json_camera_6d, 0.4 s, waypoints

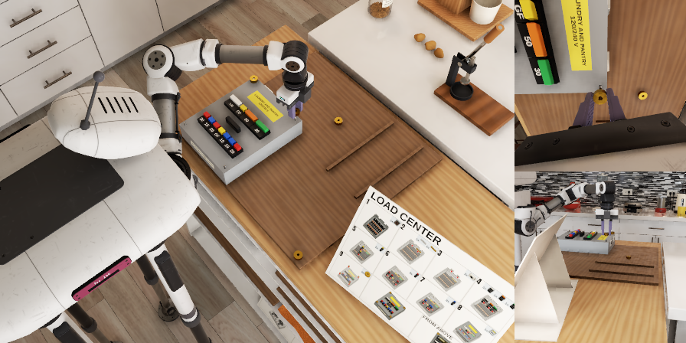R 111 -178 1714, 6 54 84, 64 -67 38, 24. Base. Camera 1476, -6 -54 -84
{"arm": {"position": [0.111, -0.178, 1.714], "rotation": [-0.762, -0.517, 0.389, 0.644, -0.665, 0.377], "gripper": 0.024}, "base": [0.000, 0.000, 0.000]}

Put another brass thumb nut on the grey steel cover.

{"arm": {"position": [0.112, -0.175, 1.720], "rotation": [-0.756, -0.523, 0.393, 0.651, -0.661, 0.373], "gripper": 0.000}, "base": [0.000, 0.000, 0.000]}
